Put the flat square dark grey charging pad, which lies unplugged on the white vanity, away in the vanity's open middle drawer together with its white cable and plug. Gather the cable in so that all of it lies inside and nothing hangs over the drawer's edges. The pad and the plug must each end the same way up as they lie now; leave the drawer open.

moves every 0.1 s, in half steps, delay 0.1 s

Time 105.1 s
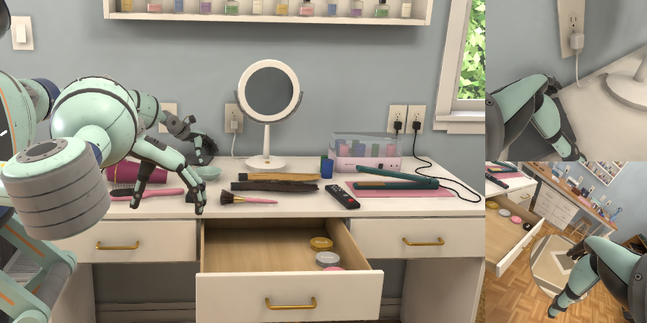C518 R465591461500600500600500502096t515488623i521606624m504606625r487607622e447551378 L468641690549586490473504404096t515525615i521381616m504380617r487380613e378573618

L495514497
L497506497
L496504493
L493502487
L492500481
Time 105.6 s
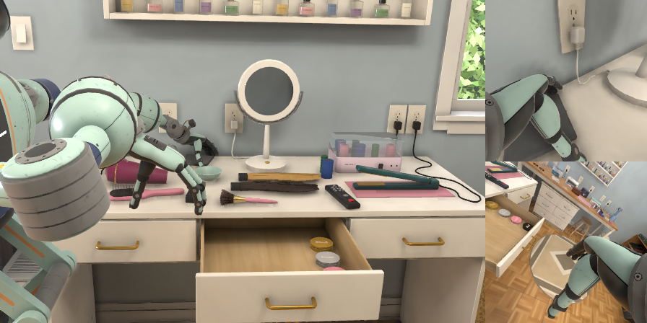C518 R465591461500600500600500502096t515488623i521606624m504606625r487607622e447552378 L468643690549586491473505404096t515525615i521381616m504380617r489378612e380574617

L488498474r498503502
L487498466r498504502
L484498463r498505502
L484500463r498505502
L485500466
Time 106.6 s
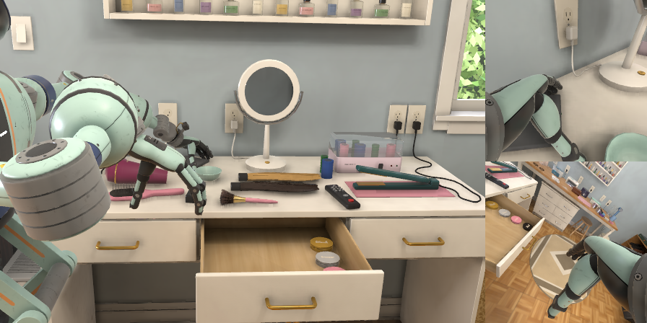C518 R465591461500600500600500502096t515488623i521606624m504606625r487607622e447552378 L463643678549587491473505404096t515525615i521381616m504380617r487380613e367569620

L495460503
L490450508501500504500r501499499
L482454510503502514500r502497498
L475466509505504525500
L468472511509506533500
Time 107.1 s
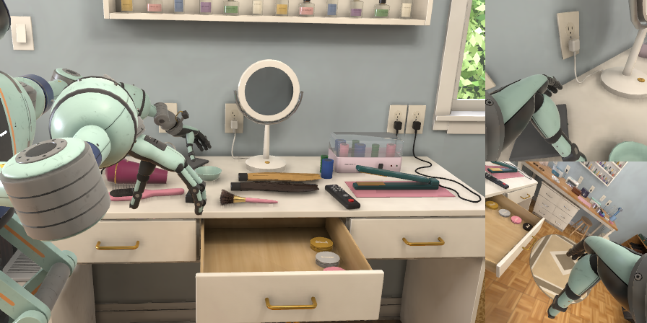C518 R465591461500600500600500502096t515488623i521606624m504606625r487607622e447552378 L460633680540591492471504404096t515525616i521381616m504380617r487380614e363566620

L462474512509506535500
L461476510509504533500
L465478509509504531500
L473482506505504525500
L478486505504502520500
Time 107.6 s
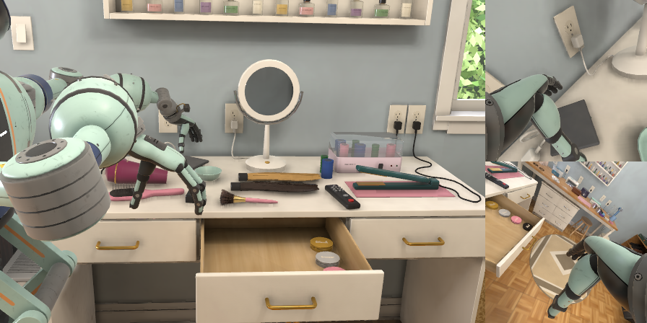C518 R465591461500600500600500502096t515488623i521606624m504606625r487607622e447552378 L450628683514599497467502406096t515525616i521381616m504380617r488380614e362565620

L484490503503502514500
L488494502502502510500
hold
hold
hold
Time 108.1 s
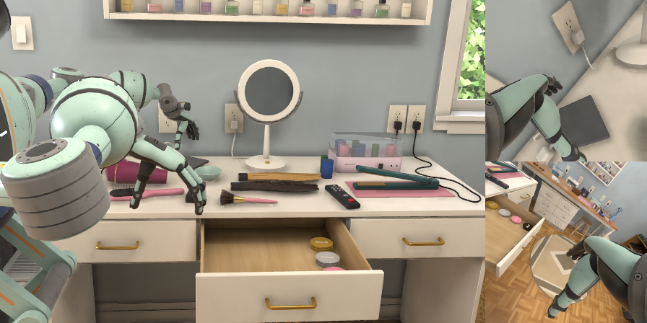C518 R465591461500600500600500502096t515488623i521606624m504606625r487607622e447552378 L447627684505600498465500406096t515525616i521381616m504380617r488380614e363565620

L498512502502504500500
L499526506502510500500
L501542512500518500500
L501554514500520500500
L500558508500514500500
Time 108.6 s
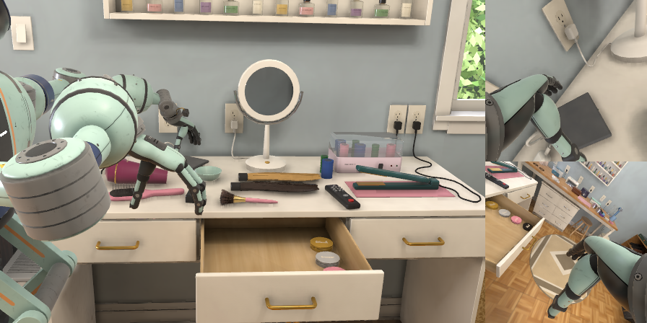C518 R465591461500600500600500502096t515488623i521606624m504606625r487607622e447552378 L448633686505600498457500410096t515525616i521381616m504380617r488380614e364566620

L497554503
L498540498
L495528497
L495520497
L498516498
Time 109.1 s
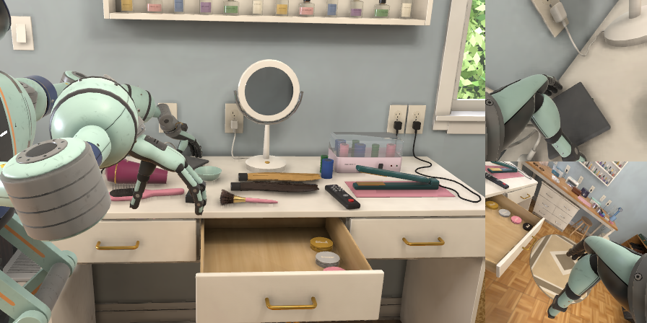C518 R465591461500600500600500502096t515488623i521606624m504606625r487607622e447552378 L448645687505600499453501412096t515525616i521381616m504380616r488380614e369569619

hold
hold
Lm500500501
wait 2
Lm501500502
Lt500498501i500502501r500502501
L495508497t500495503i500505504m500504504r500505504
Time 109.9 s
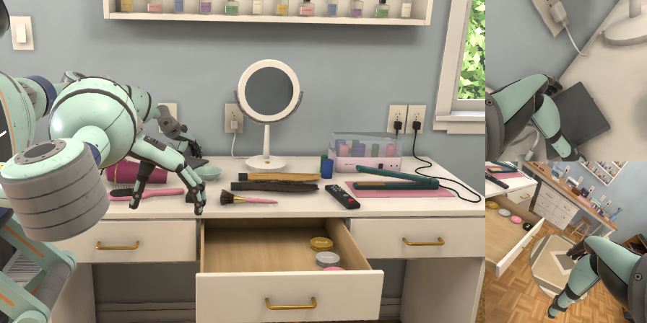C518 R465591461500600500600500502096t515488623i521606624m504606625r487607622e447552378 L448645687505600500453502412096t515526615i521381616m504380616r488380614e370569619

Lm500505504
Li500505504m500506504r500505503
Li500507504m500507504r500507503
Li500509504m500508504r500506503
Lt500495502i500510504
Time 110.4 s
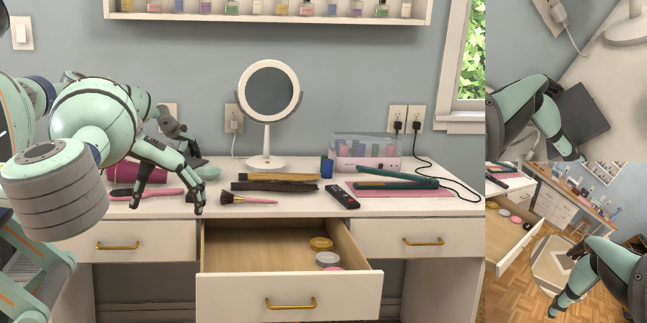C518 R465591461500600500600500502096t515488623i521606624m504606625r487607622e447552378 L448645687506600500453503412096t515524617i521387621m504381619r488388619e369569619

Lt500494503m500508504r500504502
Lm500509504r500505502
hold
Lt500494503m500510504r500505501
Lt500492504
Lm500510504
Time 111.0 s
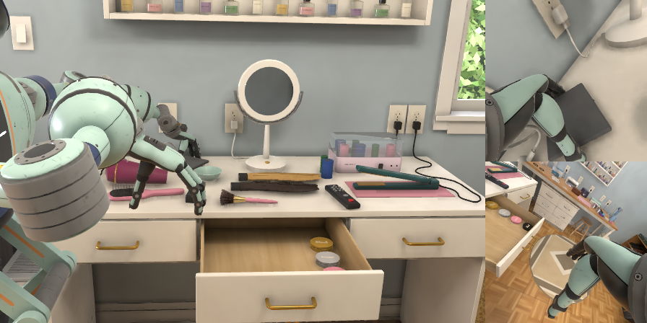C518 R465591461500600500600500502096t515488623i521606624m504606625r487607622e447552378 L448644687506600501453503412096t515522618i521393623m504383621r488392621e369569619

L495516495t500491504i500499500m500511504r500504501
Lt500490504r500507501
Lt500489505m500512504
Lr500502501
Lt500493502
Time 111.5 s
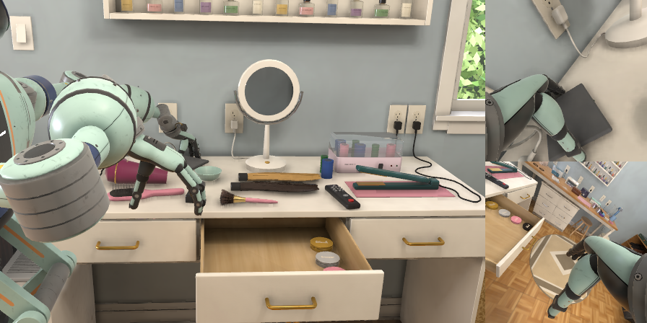C518 R465591461500600500600500502096t515488623i521606624m504606625r487607622e447552378 L448644687506600500453503412096t515520620i521392623m504383622r488396621e369569619

hold
Lm501513503
Lt500497501r500501500
hold
Lt500492503i500505502m500509502
Lt500480505i500511503m500512502r500504501
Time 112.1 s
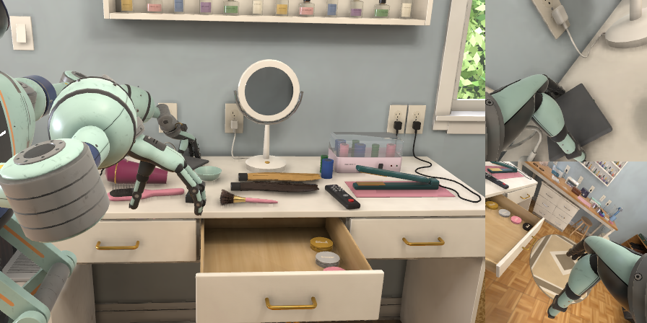C518 R465591461500600500600500502096t515488623i521606624m504606625r487607622e447552378 L448644687506600500453503412096t516520620i521392623m504384622r488395621e369569619

Lt500469506i500517505m500515503r500505501
Lt500467506i500517504m500516503r500506501
Lt500468505i499517504
Li499518504
Li499516504
hold
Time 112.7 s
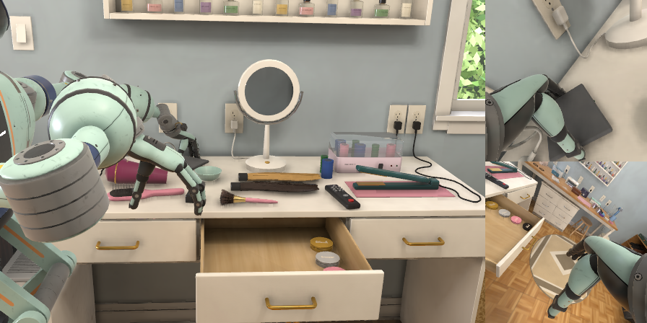C518 R465591461500600500600500502096t515488623i521606624m504606625r487607622e447552378 L448644687506600500453503412096t515516621i521395624m504389623r488396621e369569619

hold
L495516497
L495514497
L495510497
L495508495
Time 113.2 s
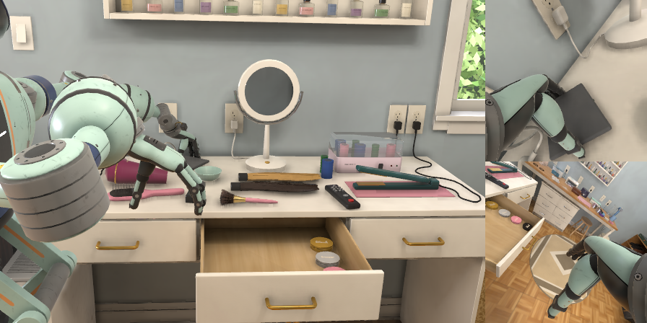C518 R465591461500600500600500502096t515488623i521606624m504606625r487607622e447552378 L448643687506600500453502412096t516514622i521393624m504390623r487394621e369568619

L495504495i500520505r500508502
L495502497
L497502497
L497500497t499472503i500521505m500507501
L495496497496500499500
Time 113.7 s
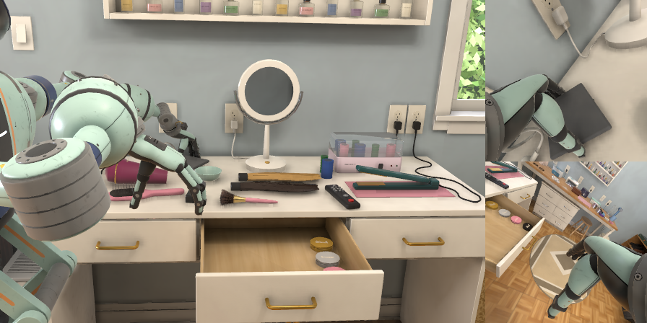C518 R465591461500600500600500502096t515488623i521606624m504606625r487607622e447552378 L448643687505600499453502412096t516514622i521393623m504392623r487394621e369568620

L495492497495500495500
L495488497494500493500
L495484497496500493500t497472503m500505501r501508502
L495482497496500493500
L495480497494500491500
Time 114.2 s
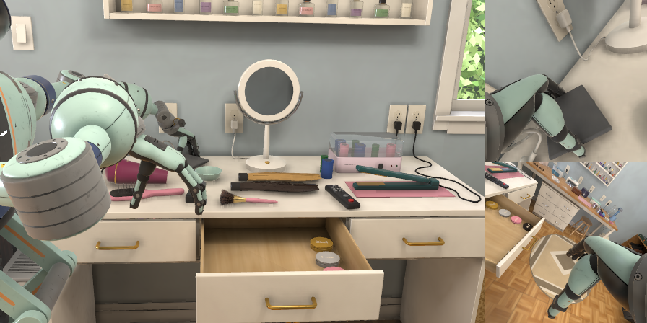C518 R465591461500600500600500502096t515488623i521606624m504606625r487607622e447552378 L448641687510599496453501412096t516514622i521394624m504393624r487394621e367568620

L495474497494500489500
L493470497493498485500
L491468498490498484500
L491466498490500484500
L491466498490500484500
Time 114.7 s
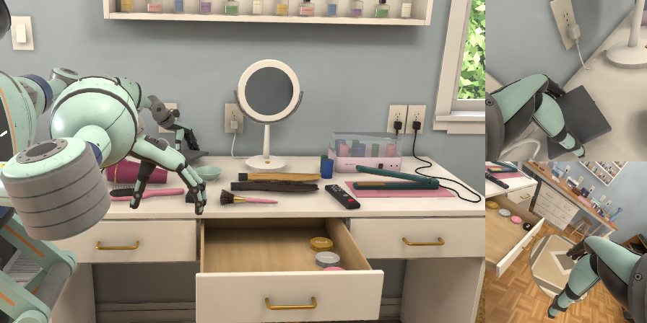C518 R465591461500600500600500502096t515488623i521606624m504606625r487607622e447552378 L447634686523597488453500412096t516514622i521394624m504393624r488394621e360566620

L491466498490500482500
L489462498490500482500
L487456497490500480500
L485450497489500478500e489504498
Re502512500 L485446497487500478500e487508499
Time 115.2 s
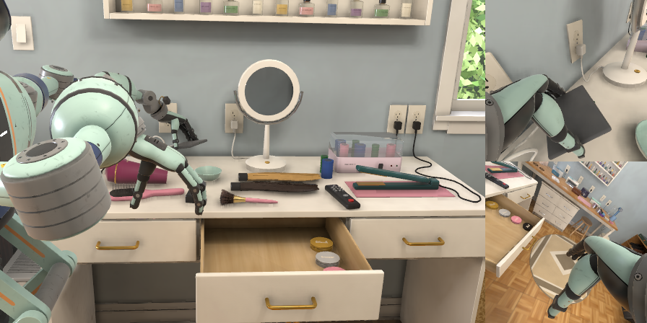C518 R465591461500600500600500502096t515488623i521606624m504606625r487607622e447552378 L446625685538590481453501412096t515514622i521394624m504393624r488394621e354564620

L489442494488500480500
L490434492490500484500
L492424483496500491500
L499410476
L502400469
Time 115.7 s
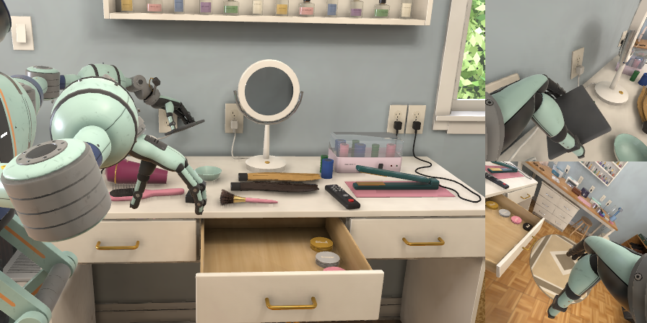C518 R465591461500600500600500502096t515488623i521606624m504606625r487607622e447552378 L445605682550583475453501411096t515514622i521394624m504393624r487394621e344564618

L505398464
L511404455
L517414445e522500506
L521430443e524504507
L521442443
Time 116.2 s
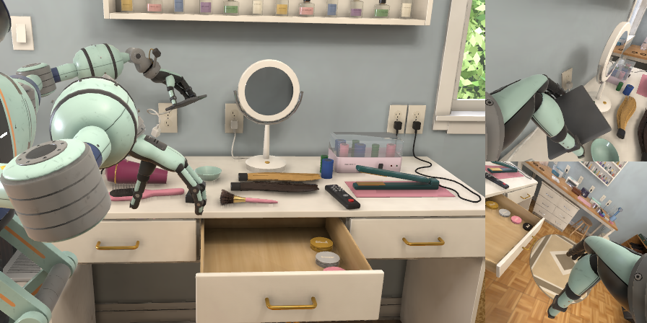C518 R465591461500600500600500502096t515488623i521606624m504606625r487607622e447552378 L448583671550583475454501411096t515514622i521394624m504393624r488394621e342562618

L519452447498502498500
L517460454
L513466463
L510472469
L508480478i499521505m501504501
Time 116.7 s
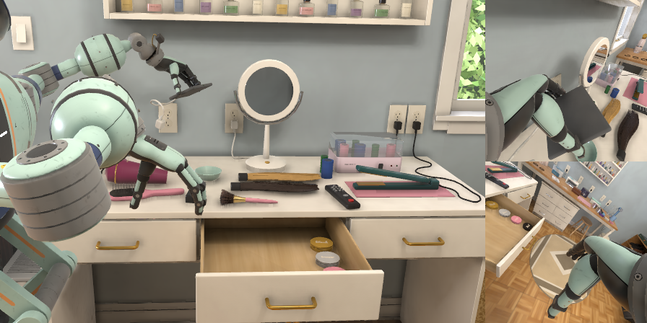C518 R465591461500600500600500502096t515488623i521606624m504606625r487607622e447552378 L453573659550582474453500411096t515514622i521394624m504393624r488394621e343562618

L503484485
L500492492
hold
hold
hold
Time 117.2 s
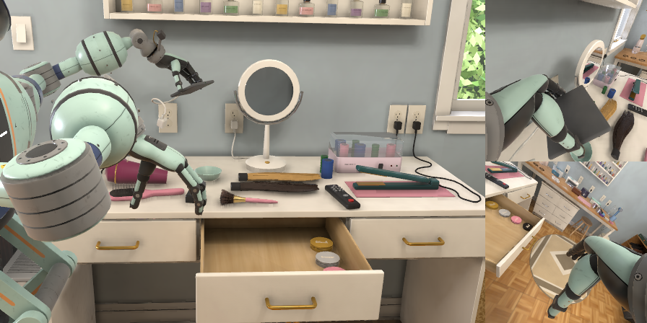C518 R465591461500600500600500502096t515488623i521606624m504606625r487607622e447552378 L454570656550582474453500412096t515514622i521394624m504393624r487394621e344562618

hold
L496496499
hold
hold
hold
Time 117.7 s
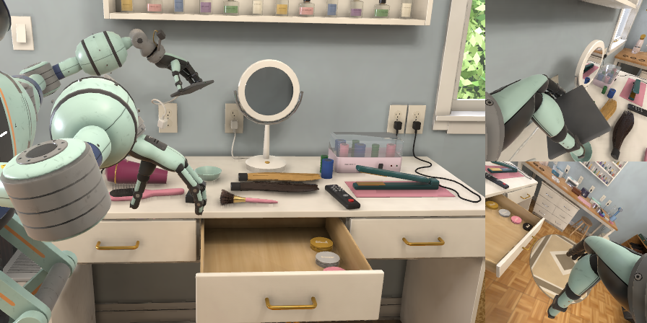C518 R465591461500600500600500502096t515488623i521606624m504606625r487607622e447552378 L454570656550582474453500412096t515514622i521394624m504393624r487394621e344562618

Lt500473503m500504500r501509502
hold
hold
hold
hold
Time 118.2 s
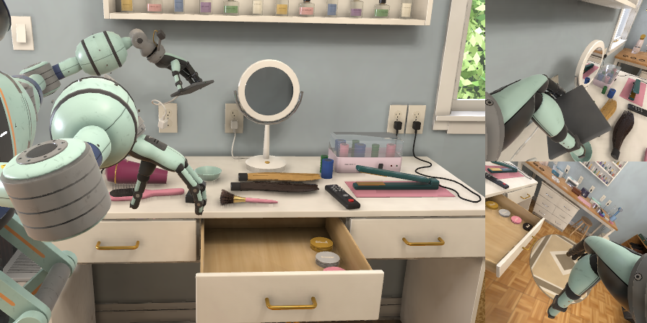C518 R465591461500600500600500502096t515488623i521606624m504606625r487607622e447552378 L454570656550582474453500412096t516513622i521394624m504393624r488394621e344562618

hold
L502498491
L508498480
L515498466
L520496457
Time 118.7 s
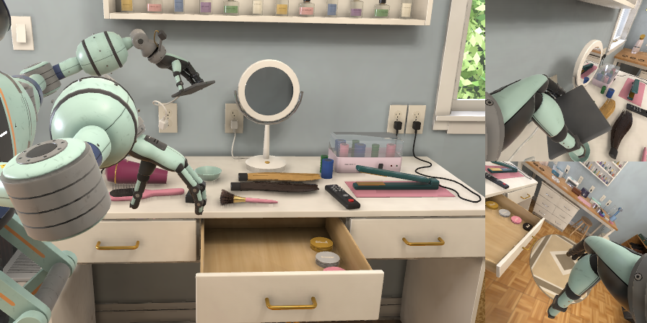C518 R465591461500600500600500502096t515488623i521606624m504606625r487607622e447552378 L456570653550582474453500412096t516513622i521394624m504393624r488394621e345562618

L527496445
L533496436t498473503i499523505r502509502
L539496424
L543496413
L546498408
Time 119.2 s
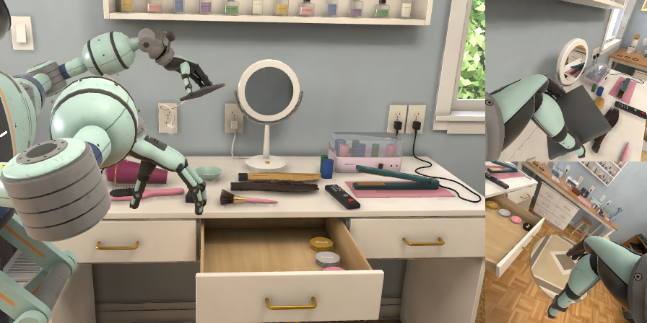C518 R465591461500600500600500502096t515488623i521606624m504606625r487607622e447552378 L465570637550582474453501411096t516514622i521394624m504393624r488394621e349561619

L550496406
L549496404
L550496406
L550496406
L549496404498502502500e602496489
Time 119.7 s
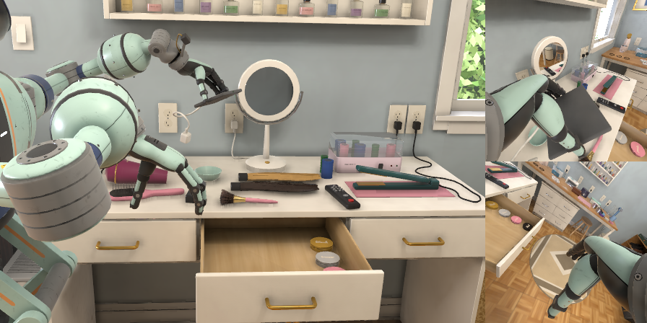C518 R465591461500600500600500502096t515488623i521606624m504606625r487607622e447552378 L481569610551582474454501411096t516514622i521394624m504393624r488394621e367561620

L549498404e603494484
L550496406500500500500e606490478
L548496406
L547494404
L549496404
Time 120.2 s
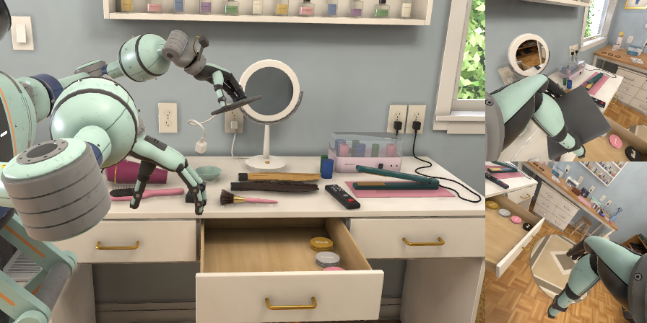C518 R465591461500600500600500502096t515488623i521606624m504606625r487607622e447552378 L495569586550583474453501412096t516514622i521394624m504393624r488394621e390559615

L550498406
L548500406e601492446
L548506406e596492441
L546518408
L541538416
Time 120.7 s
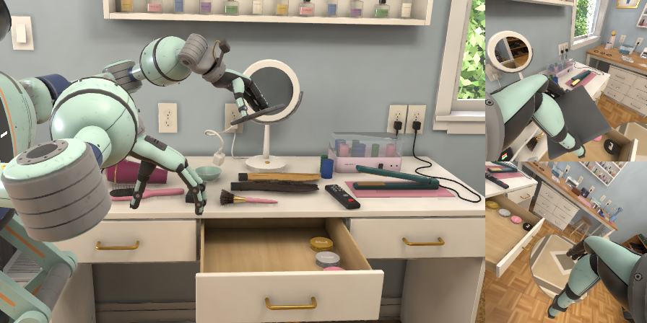C518 R465591461500600500600500502096t515488623i521606624m504606625r487607622e447552378 L509571561550583474454501411096t516514622i521394624m504393624r488394621e412557603

L534560429
L527580445
L515592464e531540473
L506602478e519544482
L500604490t497473503m500503500r501509502e508550490
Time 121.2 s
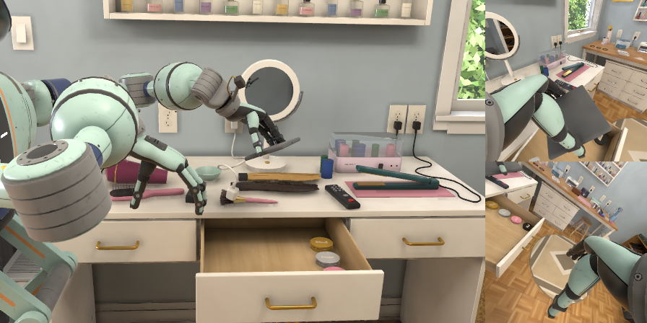C518 R465591461500600500600500502096t515488623i521606624m504606625r487607622e447552378 L517592548550583475454501411096t516514622i521394624m504393624r488394621e421565596

L495604497e508554488
L494600499e506550489
L496594501498500500500e507546486
L496584501e509540484
L496570499
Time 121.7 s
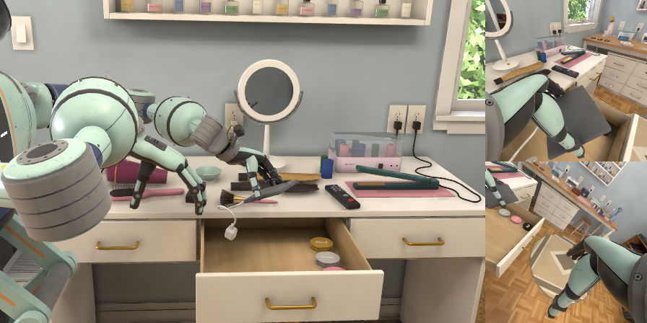C518 R465591461500600500600500502096t515488623i521606624m504606625r487607622e447552378 L517617548550583474453500412096t515514622i521394624m504393624r488394621e420575596

L494558499
L496546501
L496532501
L496520499
L496508501
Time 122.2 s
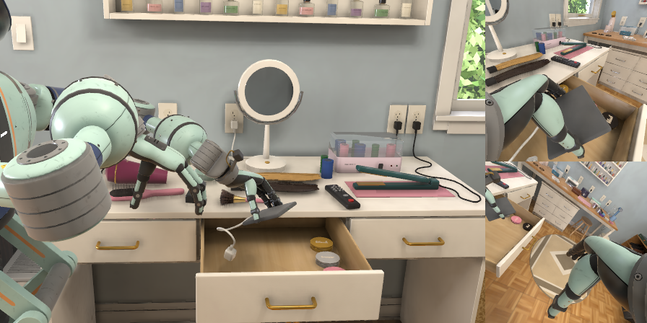C518 R465591461500600500600500502096t515488623i521606624m504606625r487607622e447552378 L517631548550582474453500412096t515514622i521394624m504393624r488394621e420582595

Lt499473503i499524505
hold
hold
hold
hold
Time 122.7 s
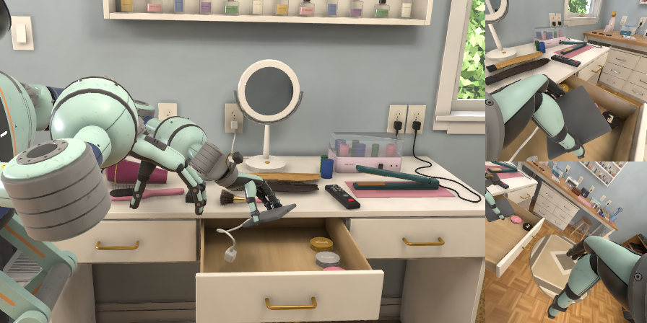C518 R465591461500600500600500502096t515488623i521606624m504606625r487607622e447552378 L517631548550582474453500412096t515514622i521394624m504393624r488394621e419583595

hold
L498496500
Lt500474504m500503500r500510502
hold
hold
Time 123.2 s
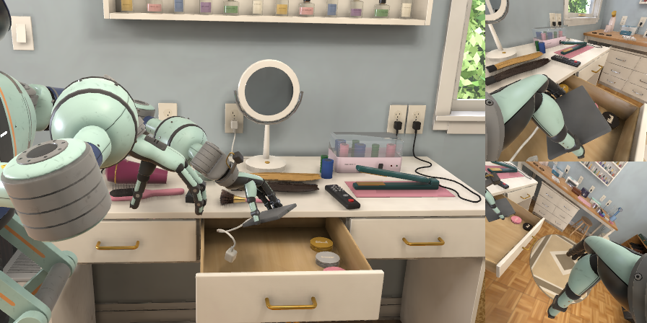C518 R465591461500600500600500502096t515488623i521606624m504606625r487607622e447552378 L517631548550582474453500412096t515515622i520395624m504394623r487395622e419583595

hold
Li500521504m500501500r501507502
hold
hold
L496504499
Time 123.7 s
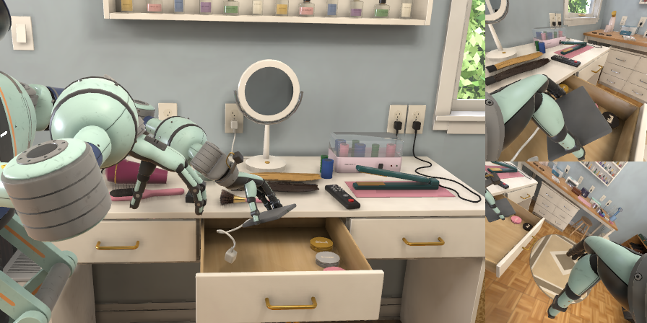C518 R465591461500600500600500502096t515488623i521606624m504606625r487607622e447552378 L517631548550582474453500412096t515516622i521396625m504394623r487395622e419583595

L496514499t501471504i499520504r501506501
L496528501
L496538501e512520481
L500550500502500502500e517520476
L504558499503500505500e522524469
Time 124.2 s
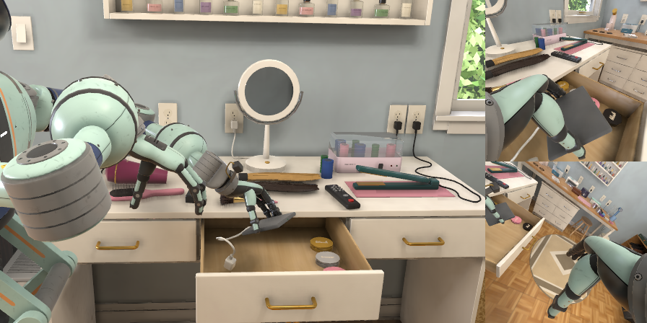C518 R465591461500600500600500502096t515488623i521606624m504606625r487607622e447552378 L517640548550583474453501412096t516515622i521396625m504394623r487395622e420586594

L512562499507500513500e530526457
L520560500510500518500e539522445
L522558499513500522500e544518438
L518558500513500522500t498471504i500522504m500505501e545518433
L518558500513500522500t500480501i501507498m500518502r500501500
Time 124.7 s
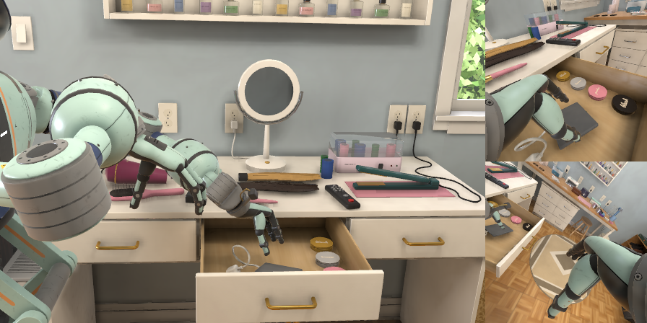C518 R465591461500600500600500502096t515488623i521606624m504606625r487607622e447552378 L522655549537591481453500412069t516490626i520418629m504395623r488401623e425589586

L516554501513500522500t501472494i501516494m500529501
L510544498510500518500t500484498i501478496m500503501r499499498
L502520500506500509500t500491499i500476498m500496500r499501499
Lt499503501i500480499m500493500r499502499
Lt500501501m500505500r500504500
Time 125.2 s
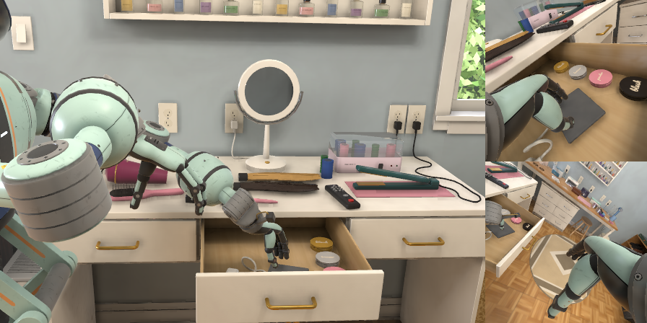C518 R465591461500600500600500502096t515488623i521606624m504606625r487607622e447552378 L525666549524596488453501412046t515467624i521405626m504407625r487401622e432593574

Lt500499500i500503500m500505500r500504500
R498500498 Lt500499500i500504500m500505500r500505500
Lt500499500i500505500m500505500r500505500
Lt500499500m500505500r500505500
Li500504500m500505500r500505500
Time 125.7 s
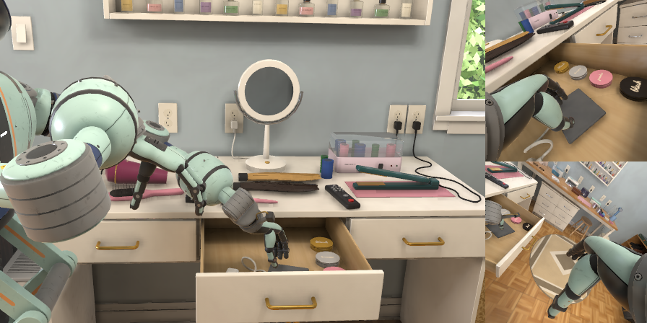C518 R465592461500600500600500502096t515488623i521606624m504606625r487607622e447552378 L525666549524596488453501412038t515467624i521411625m504416625r487409622e432593574

Li500505500m500505500r500505500
Lt500498500m500505500r500505500
Li500504500m500505500r500505500
Lt500498500i500505500m500505500r500505500
Lt500498500i500505500m500505500r500505500
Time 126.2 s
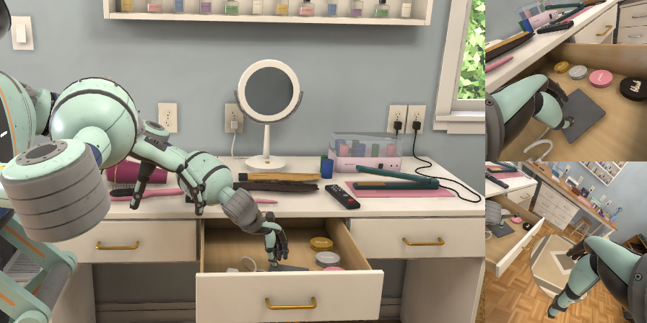C518 R465592461500600500600500502096t515488623i521606624m504606625r487607622e447552378 L525666549524596488453501412030t515465624i521417625m504423625r487416622e432593574

Lt500498500i500505500m500505500r500505500
Lt500497500i500505500m500505500r500505500
Lt500497500i500505500m500505500r500505500
Lt500497500i500505500m500505500r500505500
Lt500497500i500505500m500505500r500505500
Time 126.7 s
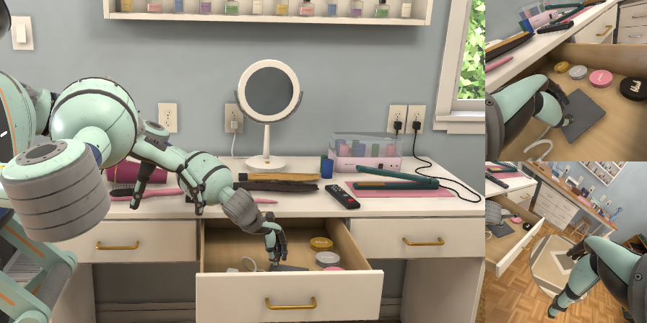C518 R465592461500600500600500502096t515488623i521606624m504606625r487607622e447552378 L525666549524596488453501412018t515461625i521425626m504431626r487424622e432593574

Lt500496500i500505500m500506500r500505500
Li500505500m500505500r500505500
Li500505500m500506500r500505500
Li500506500m500506500r500505500
Li500506500m500506500r500505500
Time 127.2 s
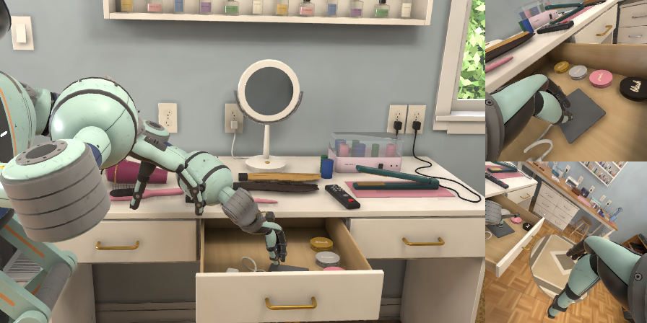C518 R465592461500600500600500502096t515488623i521606624m504606625r487607622e447552378 L525666549524596488453501412006t515457625i521433626m504440626r487432622e432593574

Li500506500m500506500r500505500
Lt500503500i500507500m500501500r500509500
L496488501t500510500i500502500m500496500r500504500
L496476501t500508500i500502500m500497500r500504500
L496456501m500498500r500500499
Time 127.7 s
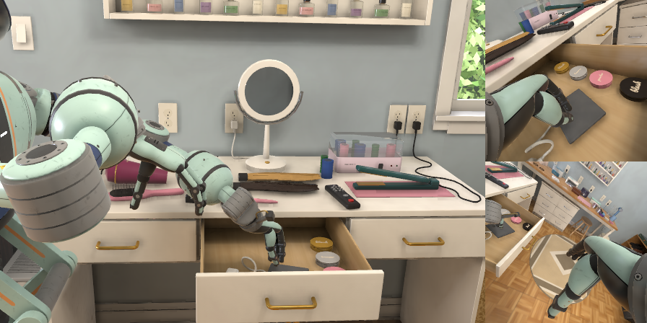C518 R465592461500600500600500502096t515488623i521606624m504606625r487607622e447552378 L525664549524596488453501412006t515462625i521440626m504442626r487440622e432593575

L496440499t500501500r500501500
L498420498t500503500i500497500m500497500r500497500
L497408495t500501500i500499500m500499500r500499500e511460502
L494400489t500503500i500497500m500497500r500497500e514456499
L488402484t499500500i500501500m500500499r501500500e513462495
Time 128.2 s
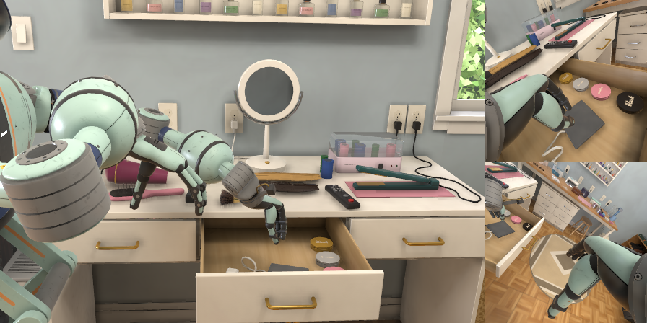C518 R465591461500600500600500502096t515488623i521606624m504606625r487607622e447552378 L524646548524596488453501412013t515467625i521439626m504439626r487439621e432585579

L485404479t500503500i500497500m500497500r500497500e514464491
L484404475t500500499i501500500m500501500r499500500e514462489
R496498501 L484416475t500503500i500497500m500497500r500497500
L485428477t500501500i500500499m501500500r500499500
L488446482t500504500i500497500m500496500r500496500
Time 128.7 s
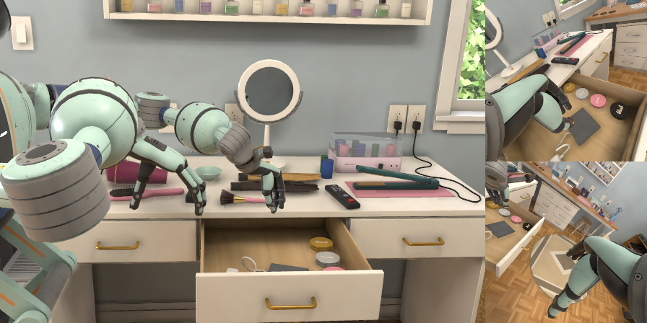C518 R465591461500600500600500502096t515488623i521606624m504606625r487607622e447552378 L521622542524596488453501412017t515469624i521437626m504437625r487437622e433574581

L492464490t500506500i500494500m500494500r500494500
L494482493t500509500i500490500m500490500r500491500
L495492497t500511500i500489500m500489500r500489500
Lt500512500i500489500m500489500r500489500
Lt500512500i500489500m500489500r500489500
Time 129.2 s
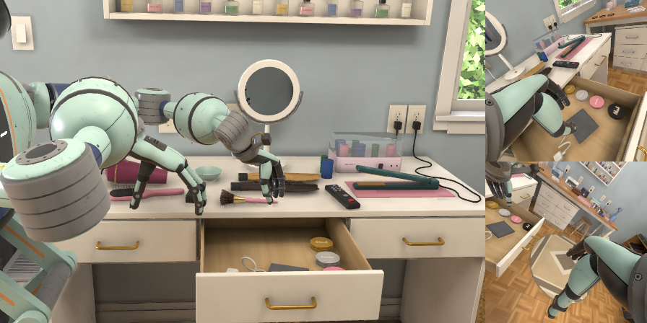C518 R465591461500600500600500502096t515488623i521606624m504606625r487607622e447552378 L520616540524596488453501412039t515480624i521426625m504426625r487425622e434571581

Lt500512500i500489500m500489500r500489500
Lt500512500i500488500m500489500r500489500
Lt500512500i500489500m500489500r500489500
Lt500511500i500489500m500489500r500489500
Lt500511500i500491500m500488500r500489500
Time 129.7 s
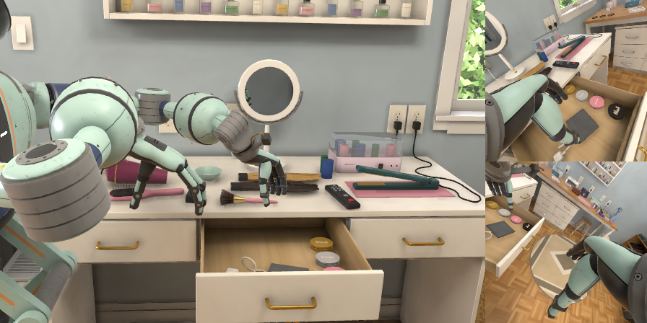C518 R465591461500600500600500502096t515488623i521606624m504606625r487607622e447552378 L520616540524596488453501412074t515498624i521408626m504409625r487408622e434571581

Lt500511499i500490499m500488500r500491500
Lt501511498i500489498m500489499r500490499
Lt501510496i500489496m500489497r500488497
Lt500511495i500489495m500489495r500488495
Lt500512494i500488493m500489494r500490495
